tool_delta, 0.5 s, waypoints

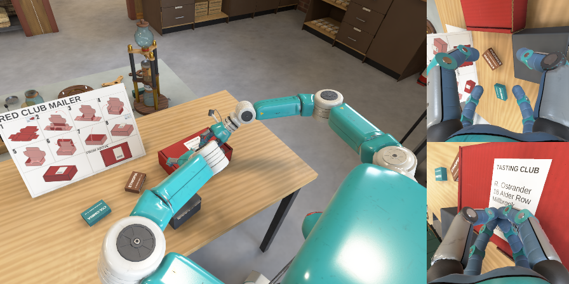R 18 766 721, -69 69 -22, 72 68 -13, 2, tips 0 -8 122, 7 0 123, 0 8 120, -7 0 123. L -43 666 529, -35 81 48, 90 42 -6, 66, tips 0 40 123, 39 0 123, 0 -40 123, -40 0 124. Base. Camera 861, 5 71 70, 100 -8 0

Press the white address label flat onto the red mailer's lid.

R494500497500500500498t500501500i496500497m500500500r505500497 L500499501500500500501t500500500i500500500m500500500r500500500 B500500500
